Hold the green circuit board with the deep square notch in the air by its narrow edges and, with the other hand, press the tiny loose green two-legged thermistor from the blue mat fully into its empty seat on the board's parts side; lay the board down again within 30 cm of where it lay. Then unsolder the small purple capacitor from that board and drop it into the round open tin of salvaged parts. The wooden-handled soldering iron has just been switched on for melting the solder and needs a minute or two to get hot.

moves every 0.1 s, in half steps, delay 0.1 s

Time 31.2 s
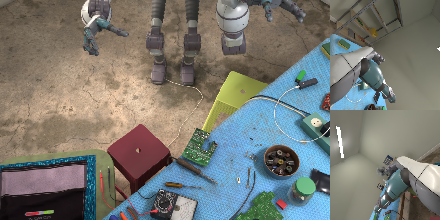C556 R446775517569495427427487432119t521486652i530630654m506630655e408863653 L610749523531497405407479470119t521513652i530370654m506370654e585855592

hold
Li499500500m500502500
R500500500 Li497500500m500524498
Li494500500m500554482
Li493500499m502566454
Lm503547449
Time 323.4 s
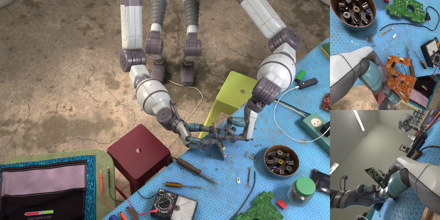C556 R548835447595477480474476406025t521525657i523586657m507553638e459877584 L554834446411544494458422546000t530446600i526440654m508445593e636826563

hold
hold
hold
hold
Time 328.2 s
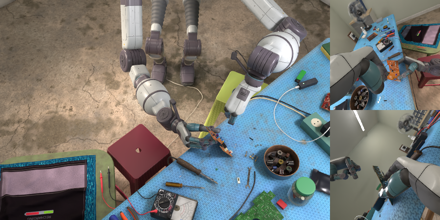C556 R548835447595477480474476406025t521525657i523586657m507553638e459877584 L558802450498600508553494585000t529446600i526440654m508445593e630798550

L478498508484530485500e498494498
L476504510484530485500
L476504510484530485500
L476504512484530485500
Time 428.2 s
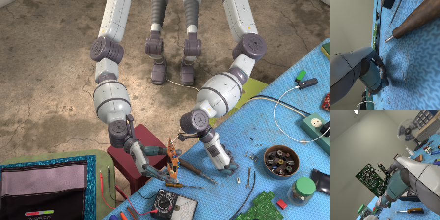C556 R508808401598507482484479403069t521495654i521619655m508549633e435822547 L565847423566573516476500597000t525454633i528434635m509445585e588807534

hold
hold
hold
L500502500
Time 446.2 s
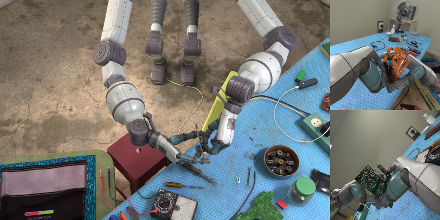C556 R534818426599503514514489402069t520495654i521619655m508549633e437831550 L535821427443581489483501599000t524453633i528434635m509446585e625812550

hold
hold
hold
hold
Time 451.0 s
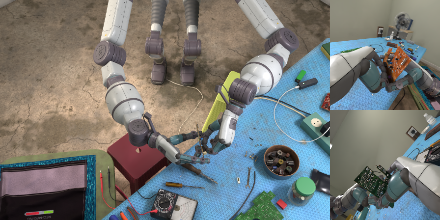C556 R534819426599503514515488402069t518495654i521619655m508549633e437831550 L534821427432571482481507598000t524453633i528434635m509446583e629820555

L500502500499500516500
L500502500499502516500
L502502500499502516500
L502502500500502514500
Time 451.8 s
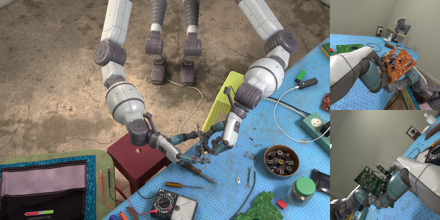C556 R534819426599503514515489402069t519495654i521619655m508549633e437832550 L535821427421558483482504598000t524453633i528434635m509446583e630825558

L502500498
hold
Lm500500501
hold
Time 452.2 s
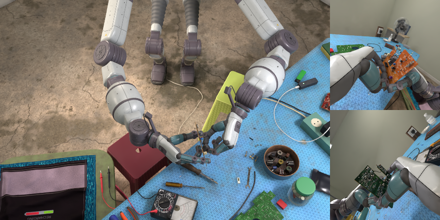C556 R534819426599503514514489402069t519495654i521619655m508549633e437832550 L535821427421558483482504598000t525454633i528435635m509446584e630825558

hold
L498500500
L498500502
L496500501
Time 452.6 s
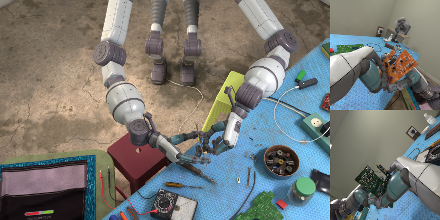C556 R534819426599503514514489402069t519495654i521619655m508549633e437832550 L535821427421558483482504598000t525454633i528435635m509446585e630825558

L496500501
L494502499
L494502499
hold
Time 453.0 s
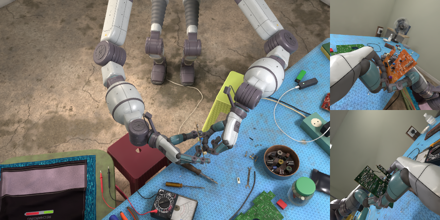C556 R534819426599503514514489402069t519495654i521619655m508549633e437832550 L534821427421558483482504598000t524453633i528434635m509446585e630825558

hold
hold
hold
hold
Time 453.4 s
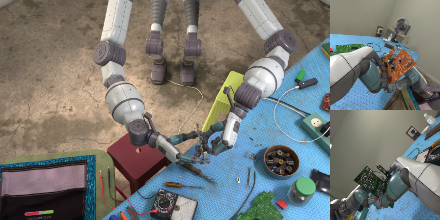C556 R534819426599503514515489402069t519495654i521619655m508549633e437831550 L534821427421558483482504598000t524453633i528434635m509446585e630825558

L500500500t500498499m500500499
L502498500
L504498501
hold
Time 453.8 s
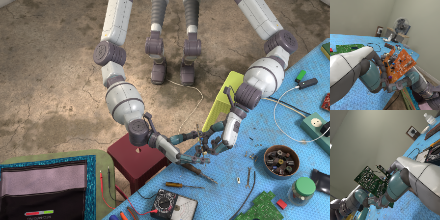C556 R534818426599503514515489402069t519495654i521619655m508549633e437831550 L535821427421558483482504598000t524453633i528434635m509446584e630825558

L502498498t500498500
Lm500500501
hold
Lt501498499
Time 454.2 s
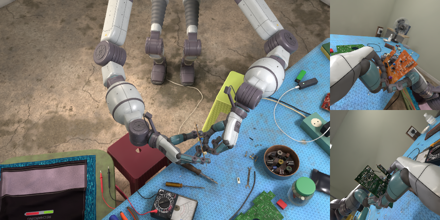C556 R534818426599503514514489402069t519495654i521619655m508549633e437832550 L535820427421558483482504598000t524454633i528435635m509446585e630824558

hold
hold
hold
L498500500
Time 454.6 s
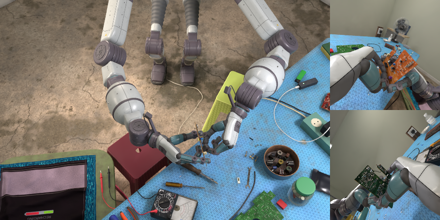C556 R534818426599503514514489402069t519495654i521619655m508549633e437832550 L535820427421558483482504598000t524454633i528435635m509446585e630824558

L496500499
L494502499
hold
L496500499
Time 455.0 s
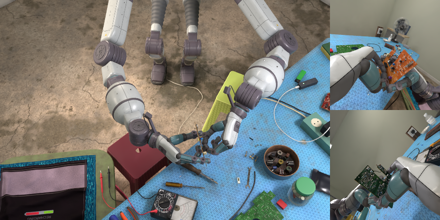C556 R534819426599503514514489402069t519495654i521619655m508549633e437832550 L534821427421558483482504598000t524454633i528435635m509446585e629825557

Le502494498
hold
hold
hold
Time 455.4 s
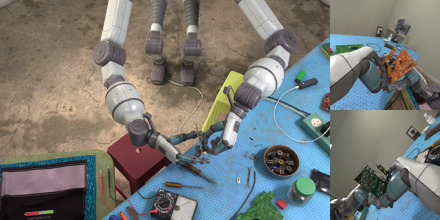C556 R534818426599503514515489402069t519495654i521619655m508549633e437832550 L534820427421558483482504598000t524454633i528435635m509446585e630824557

Lm500500499
Lt500499500i500501500m500500499
L500500500t500501500i500499500m500500501
Lm500500501
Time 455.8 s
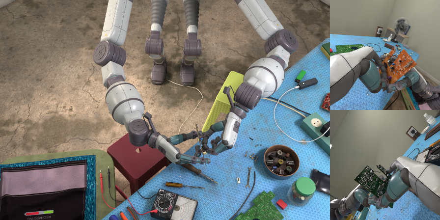C556 R534818426599503514515489402069t519495654i521619655m508549633e437832550 L534820427421558483482504598000t524454633i528435635m509446584e630824557

Lt500502500i500498500
hold
Lt500504500i499496500
Lt501507501i499491500m500500502
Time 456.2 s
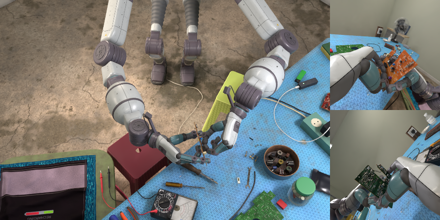C556 R534819426599503514515489402069t519495654i521619655m508549633e437832550 L534820427421558483482504598000t524455633i528433635m509446585e630824557

Lt501508501m500500505
Lm500500506
Lt500506501i499499501
L500500502t500506501m499500503
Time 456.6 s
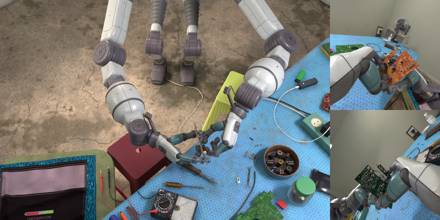C556 R534819426599503515515489402070t520493653i521617655m508549633e437832550 L534820427420558483482504598004t524459633i527424635m509446591e630824557

Li500501500
L502500502
hold
L504500503
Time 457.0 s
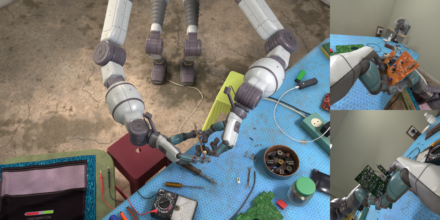C556 R534819426599503515515489402070t520493653i521617656m508549633e437832550 L535820427420558483482504598006t524461633i527425635m508446592e630824557

L506500503t500504502
L508500501
L512498502t500502501
L516496503t501500500
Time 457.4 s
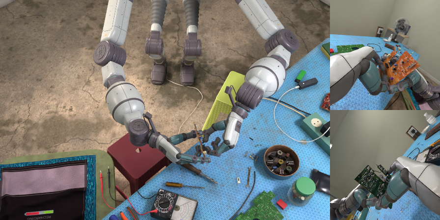C556 R534818426599503514515489402070t520493653i521617656m508549633e437832550 L536820427420558483482504598009t524464634i527425635m508446592e631824558

L520494504502498500500t500496499
L520496504509492504500t500495499
L517496505517484509500t500495499
L511496504523480510500
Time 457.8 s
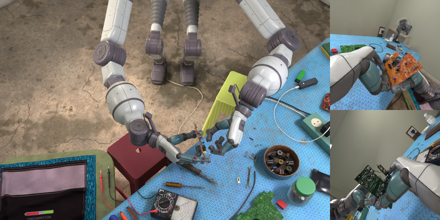C556 R534818426599503514514489402070t520493653i521617656m508549633e437832550 L540819428420557482478499597005t524461633i527425635m508446592e633823559

L508496503527478511500t500498500
L504496503528476513500
L506498503528476513500
L506498503528476511500e496486491
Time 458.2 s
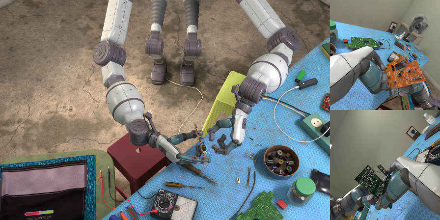C556 R534818426599503514514489402070t520493653i521617656m508549633e437832550 L541819429418553480463477590003t524459633i527425635m508446592e632822558

L503498505528476511500
L503496505528476511500
L503496505526478513500
L504496503526478513500
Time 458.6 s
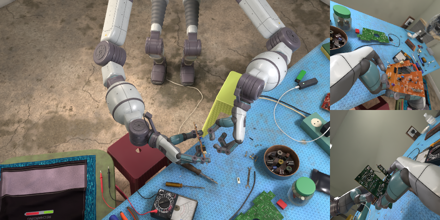C556 R534818426599503514514489402070t520493653i521617656m508549633e437832550 L543818430416549475451453574003t524459633i527425635m508446592e630820556

L504498503528478511500
L504496503528476511500
L505496505528476511500
L503498505528478511500e488484488
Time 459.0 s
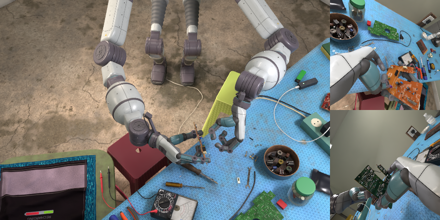C556 R534818426599503514514489402070t520493653i521617656m508549633e437832550 L544817430416546471446435553003t524459633i527425635m508446592e627818553

L503498505528478513500
L504496503526478513500
L504496503525478510500
L502498502517486505500
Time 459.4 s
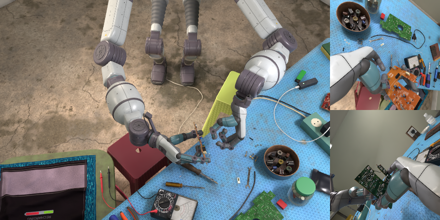C556 R534819426599503514514489402070t520493653i521617656m508549633e437832550 L544817431417544467446422533003t524459633i527425635m508446592e624816551

hold
hold
Rt508512501
Rt513511500
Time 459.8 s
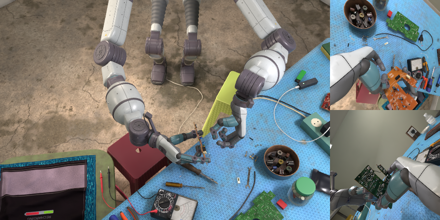C556 R534819426599503514514489402070t520493653i521617656m508549633e437832550 L544817431417545466446420526003t524459633i527425635m508446592e624815550

Rt510513501i502471501
Rt499519502i502479500
Rt486517501i502478501
Rt479517500i502479501
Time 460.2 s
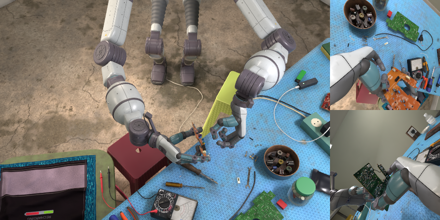C556 R534818426599503514514489402071t530489652i521612656m508549633e437832550 L544816431417545466446420526003t524459633i527425635m508446592e624815550

Rt481515499i502476501
hold
hold
Rt522507504
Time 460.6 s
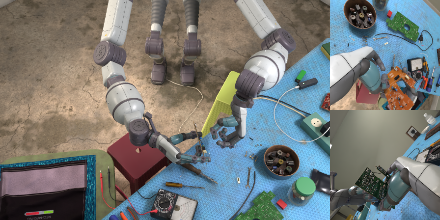C556 R534818426599503514514489402069t509493651i523615656m508549633e437832550 L544816431417545466446420526003t524459633i527425635m508446592e624815550

Rt526512505m499500500
Rt528517505
Rt525527503
Rt518531502
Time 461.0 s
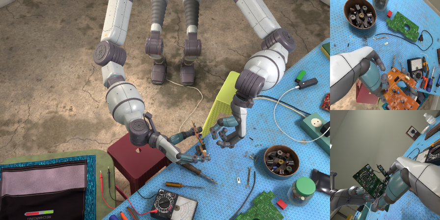C556 R534818426599503514514489402073t539486651i522609657m507549633e437832550 L544816431417545466446420526003t524459633i527425635m508446592e624815550

Rt501531504m501500500
hold
hold
hold
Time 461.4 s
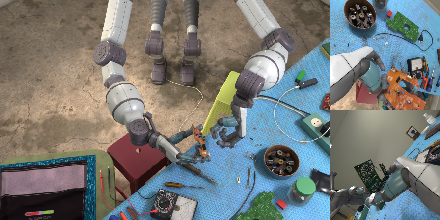C556 R534818426599503514514489402069t548491651i521612656m508549633e437832550 L544816431417545466446420526003t524459633i527425635m508446592e624815550

R498498502492502499500 L500496502498502500500
R498496502484506499500 L499492504496504499500
R500496502482508499500 L499490506494504497500
R500492502482506499500 L499490506494504497500
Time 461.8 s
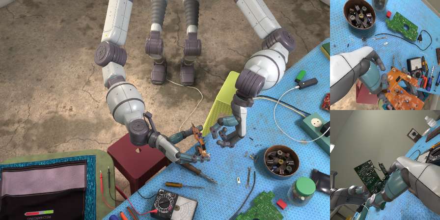C556 R534818426599503511512481402069t547491652i521612656m508549633e438835551 L544815431417545467446421529003t524459633i527425635m508446592e624815550

R497496504482506499500 L499490506496504497500
R498494502482508497500 L499490504496504497500
R498496502482508497500 L499490504496504499500
R500496502480506496500 L499490506494504499500
